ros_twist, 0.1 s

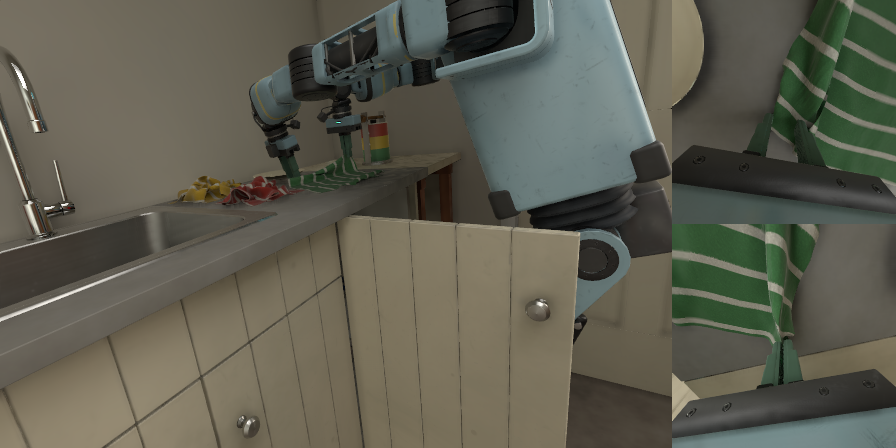R 548 -184 974, 1 -9 -100, 100 -4 1, 3. L 632 11 938, -6 -26 -96, -95 31 -2, 31. Base. Camera -90 838 1064, 56 -79 -26, -83 -55 -12

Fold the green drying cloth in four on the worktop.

right_twist: {linear: {x: 0.000, y: 0.000, z: 0.000}, angular: {x: 0.00, y: 0.00, z: 0.00}}
right_gripper: {position: 0.000}
left_twist: {linear: {x: -0.009, y: 0.008, z: -0.017}, angular: {x: 0.00, y: 0.00, z: 0.00}}
left_gripper: {position: 0.031}
cmd_vel: {linear: {x: 0.000, y: 0.000}, angular: {z: 0.00}}
